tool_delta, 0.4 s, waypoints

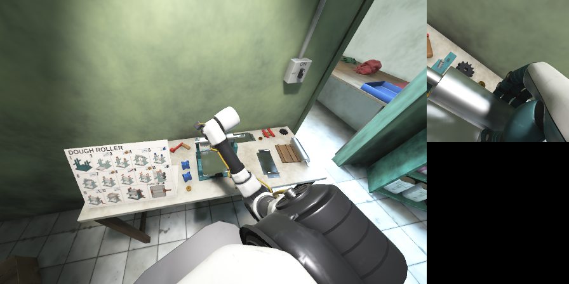R 15 506 492, 1 100 0, -18 0 98, 42, tips 14 18 124, 21 74 126, 4 75 126, -13 75 121, -28 70 109. Base. Head -34 47. Camera 720, 0 73 68, 100 0 0

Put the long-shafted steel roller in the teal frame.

R502499547500501502485t500533490i499481495m500489497r500496499l500498500 B500500500 E501500
